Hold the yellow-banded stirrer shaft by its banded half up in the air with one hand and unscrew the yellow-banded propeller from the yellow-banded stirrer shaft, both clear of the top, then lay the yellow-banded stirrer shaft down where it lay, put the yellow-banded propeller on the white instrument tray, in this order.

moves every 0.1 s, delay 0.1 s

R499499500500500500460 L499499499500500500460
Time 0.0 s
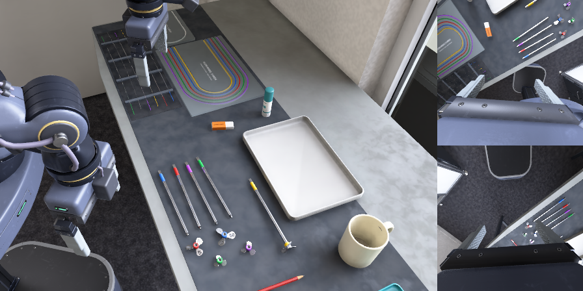C549 R454634330500600500521500598110e384553300 L467624417500600500479500402110e391552430

R499499501501501500460 L501500498500501500460
R500499502501503500460 L504503497500503500460
R501498505503508499500 L510507494500506500500
R501497510505512499500 L517510490500509499460
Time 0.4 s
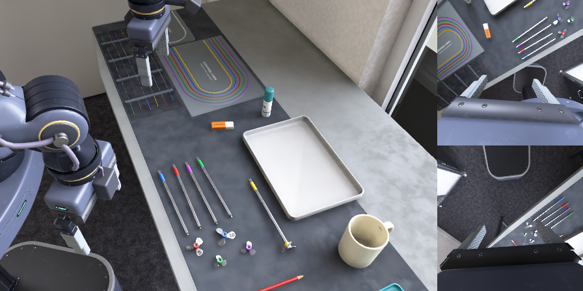C549 R454634331500600502526498597100e385553300 L470626415500600500475500403086e394553430

R502497513507515499460 L523513487500512499460
R503497515507517499464 L526515486499514499460
R503496516508518499500 L529516485499515499460
R503496516508518500500 L529516485499515499500
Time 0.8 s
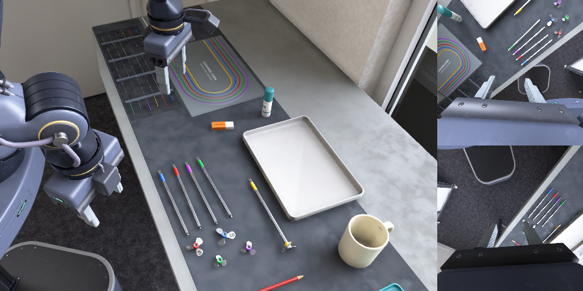C549 R456633337503599511547489588050e384553301 L481632410500600499458499409050e405556427

R503495515508519500500 L529517484500515499500
R503496515508519501500 L528517484500514499500
R503495516509518501500 L529517484500515499500
R503496516509518501500 L528516485499515499500
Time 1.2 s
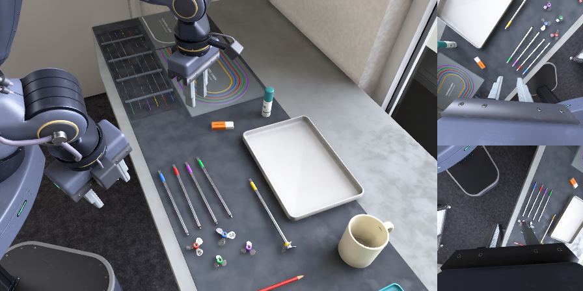C549 R457631344506597522568480570050e384553302 L493639404501600498439499420030e418563423

R504496516509518502500 L528516485499515498500
R503496516509518502500 L528516484499515498500
R503495516509518503500 L529517484500515499500
R503495515510517503500 L528517485500514499500
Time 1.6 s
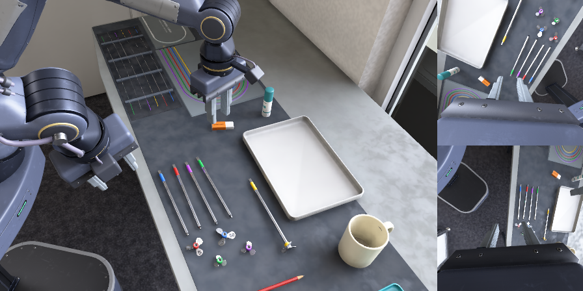C549 R459630350509594532584476548050e383553302 L505646398501600497424499435030e430571420

R503495516510517504500 L529517484499515499500
R503495515510517504500 L528516485499515499500
R503495515509516504500 L527516486500514499500
R503496513509515504500 L525514486500513498500
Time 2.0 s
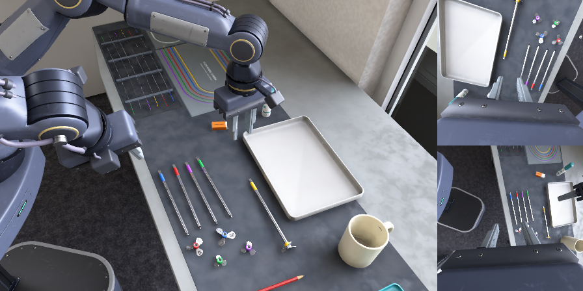C549 R461628357513590542594476523050e384553303 L517653392501600496412499452030e441584414

R502496511507512503500 L520511488500510499500
R501497507505508502500 L512507493500507499500
R500498504503504501500 L506503496
hold
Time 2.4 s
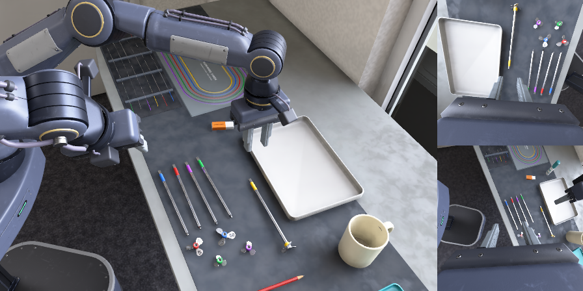C549 R462627361515587547597479509050e384553304 L524657389501600496407500462030e446592409

hold
L498499500
hold
hold
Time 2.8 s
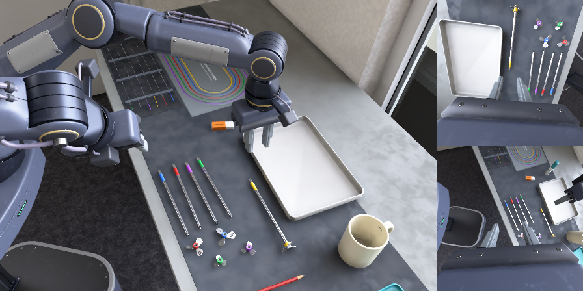C549 R462627361515587547597479509050e384553304 L524657389502600496407500462030e446592409

hold
hold
R497498499 L498498499
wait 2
L499499500
R499500500 L499499500
L499500500
L498506499500501500500
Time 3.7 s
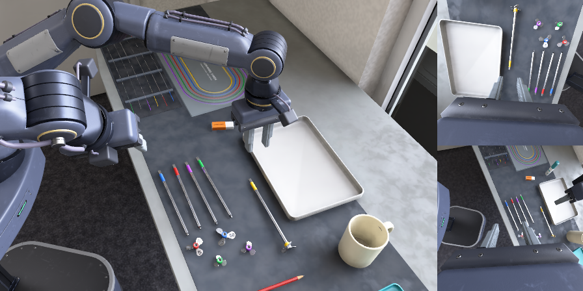C549 R461627361515587547597479509050e383553303 L524657389502600496407500462030e446592409

L499514499
L499526499
L499537499
L500545499499501500500
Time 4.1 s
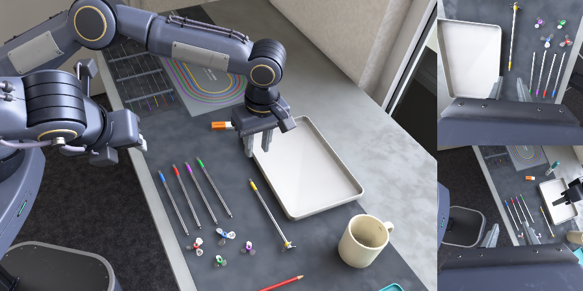C549 R461627361515587547597479509050e383553303 L524665388502600496407500463030e448595410

L500549499
L500547498
L499541498
L499532498
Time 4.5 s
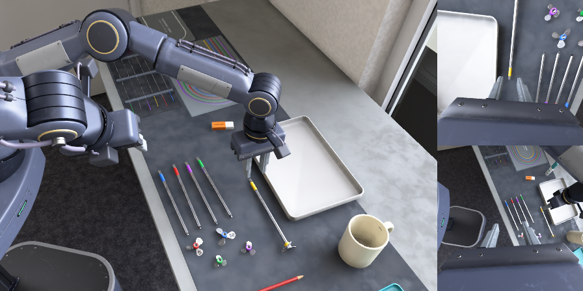C549 R462627361515587547597479509050e383553303 L524684388501600495407499464030e451603410

L499524499
L499514499
L499507500
hold
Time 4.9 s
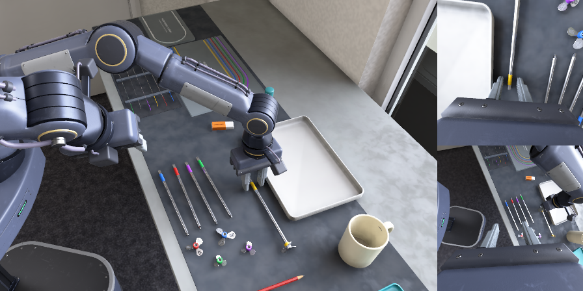C549 R461627361515587547597479509050e383553303 L524693388501600495407500464030e452607410

L499500500500500500470
hold
hold
hold
hold
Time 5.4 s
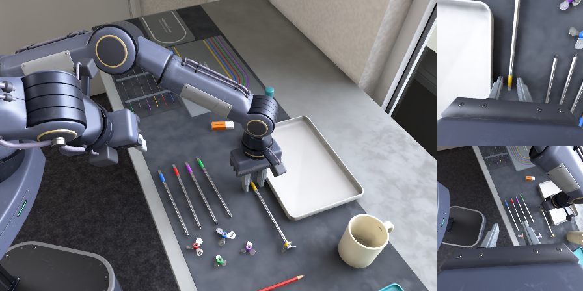C549 R461627361515587547597479509050e383553303 L524693388502600495407500464017e452607410

hold
hold
hold
R499499501501502501500 L498494499
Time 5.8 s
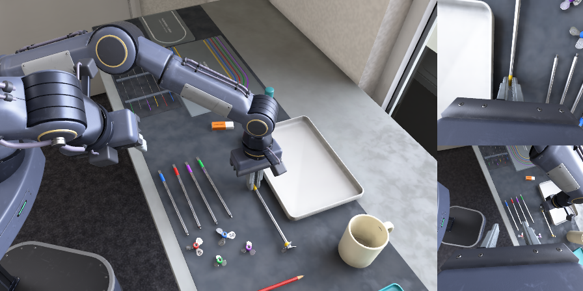C549 R461627361515587547597479509050e383553303 L524693388502600495407500464007e452607410

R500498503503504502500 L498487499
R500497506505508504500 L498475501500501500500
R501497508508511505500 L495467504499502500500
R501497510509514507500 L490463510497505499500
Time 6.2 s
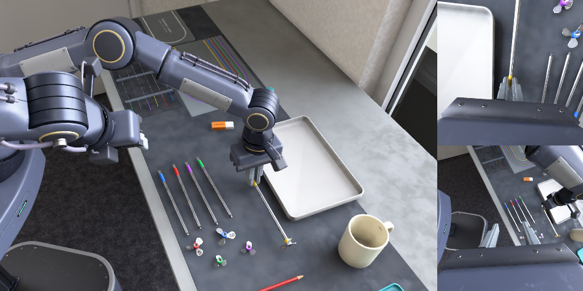C549 R462626363515585551599484498050e384553304 L524686388501600495406499465007e450602411

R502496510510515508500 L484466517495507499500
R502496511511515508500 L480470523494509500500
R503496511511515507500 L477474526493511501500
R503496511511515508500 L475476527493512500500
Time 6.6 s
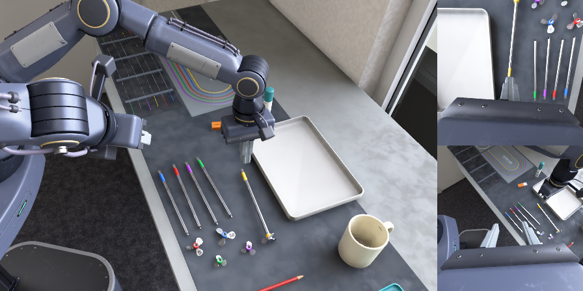C549 R463625367518579559597497475050e384553304 L516673397501599487403498477000e443590422

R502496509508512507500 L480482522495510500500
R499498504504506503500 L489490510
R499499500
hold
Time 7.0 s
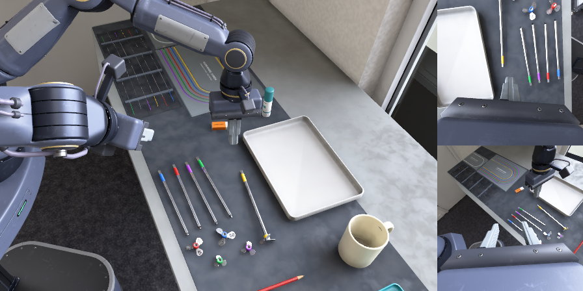C549 R464624370520575563593505465050e384553304 L511669403499598482401497486000e439585429

R499499499500500500500 L499500499500500500530
L500502498501499500500
L502506495502498500500
L505512492503498499500
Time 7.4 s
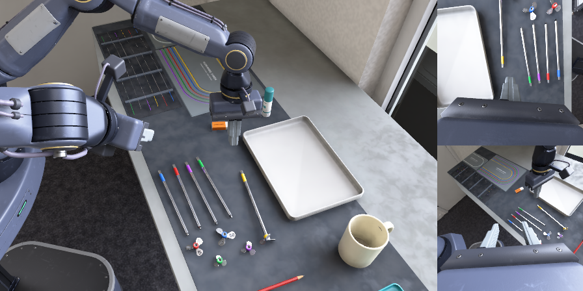C549 R464624370520575563593505465050e384553304 L512670402499599483401497485010e439586428

L507517489504497499500
L509519487505496500500
L509521487506495500500
L509522487505496500500
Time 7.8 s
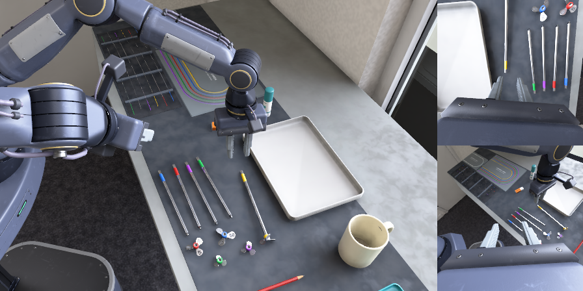C549 R464624370520575563593505465050e384553304 L516678397500599490402498479030e444591421

L508523488504496499500
L506525491504497499500
L503523494
L501520496501499500500
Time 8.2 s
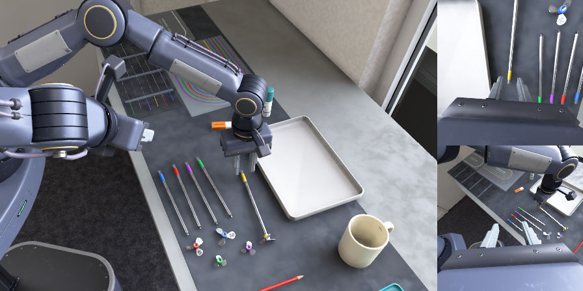C549 R464624370520575563593505465050e384553304 L518688394501600495403500476030e448598416

L500516498
L499510499
L499505500
hold
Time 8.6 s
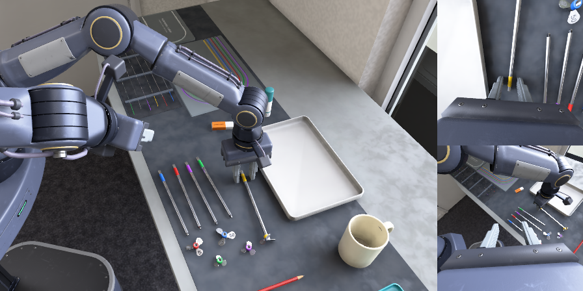C549 R464624370520575563593505465050e384553304 L519693393501600495403499475030e450601415

hold
L499499499500500500470
hold
hold
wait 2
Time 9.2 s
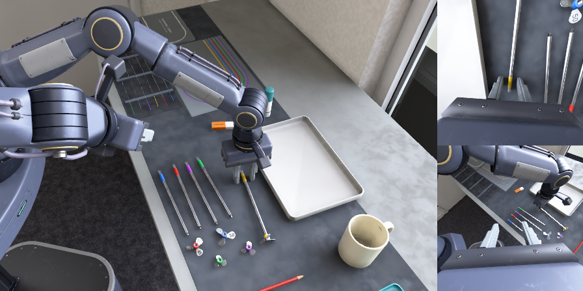C549 R464624370520575563593505465050e384553304 L519693393501600495403499475016e450601415

hold
hold
hold
L499495500
L499491500
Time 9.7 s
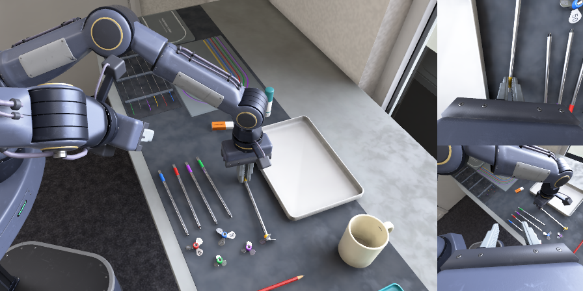C549 R464624370520575563593505465050e384553304 L519693393501600495403499475007e450601415

L499485499
L498483499
L498483499
L499488500
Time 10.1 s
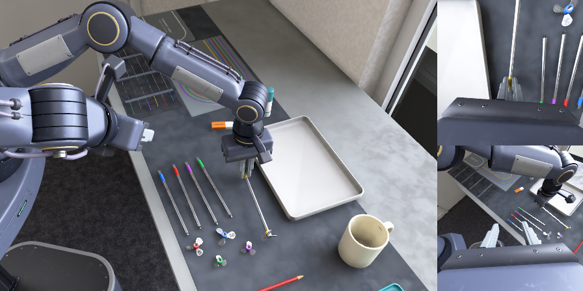C549 R464624370520575563593505465050e384553304 L519687393501600495403500475007e448598415

L499493499
hold
hold
hold
R499499501501501501500 L498494501
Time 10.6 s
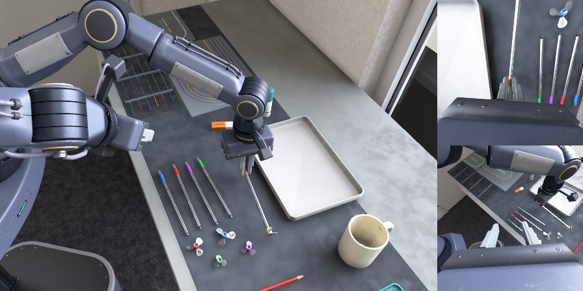C549 R464624370520575563593505465050e384553304 L519686393501600495403499475007e448597415

R499498503503503502500 L496488503499501499500
R500498505505506504500 L491478509497504499500
R500497507507508506500 L485472515495507500500
R501497509509510507500 L479467524493510500500
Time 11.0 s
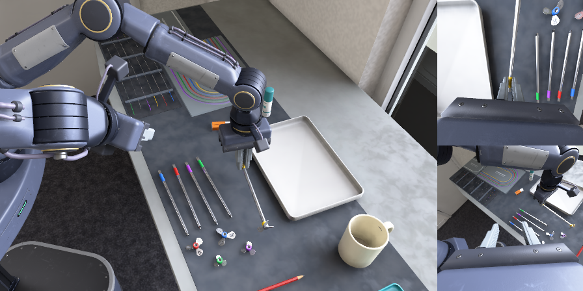C549 R465624372520572566590513459050e385553304 L516678397501600492402499480007e444591420

R502496509510511508500 L473467529491512501500
R502496510511511509500 L470465534490513501500
R502496510511511509500 L469466534490513501500
R501496509511511509500 L469466533490513500500
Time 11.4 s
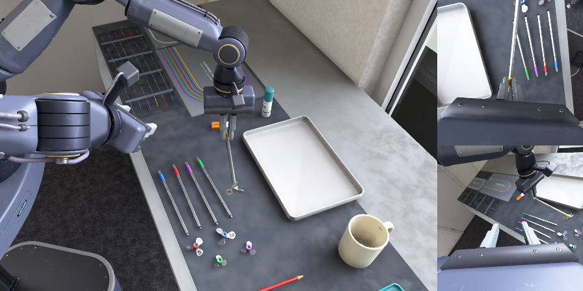C549 R466623376522565573580530448050e386554303 L504665409498598479400497498007e433581435

R501496509511511510500 L469466533490514500500
R501495509511510510500 L469466533490514501500
R502496509511510511500 L469466534490514501500
R502495509511510511500 L470468532491513501500
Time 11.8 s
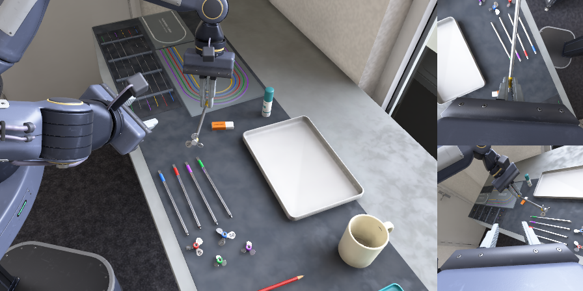C549 R467621380525557578566549443050e388555303 L492652423493594467402498518007e421575445

R501496510511509511500 L473471528492511500500
R501496509511509511500 L480479520494508501500
R502496509511509511500 L487485513496506501500
R502496509511508511500 L494493506
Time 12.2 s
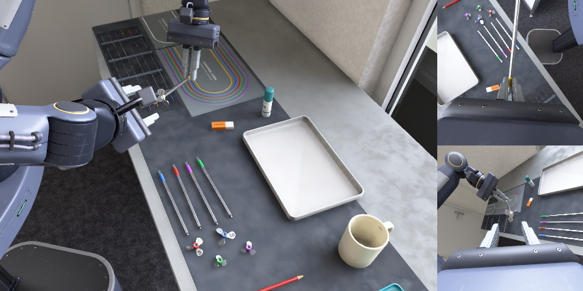C549 R468620384527549583549567445050e390556303 L484643432488591460405500530007e414573449

R501496508510506510500 L497497502499501500500
R500497504508505507500
R499497503505503504500
R499498501
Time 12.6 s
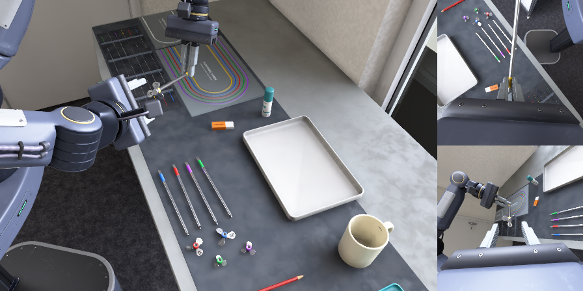C549 R469619387528542586537578450050e392557302 L483642433487591460405500531007e414573449

hold
R499499499500500500500
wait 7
R499501502
R500503506
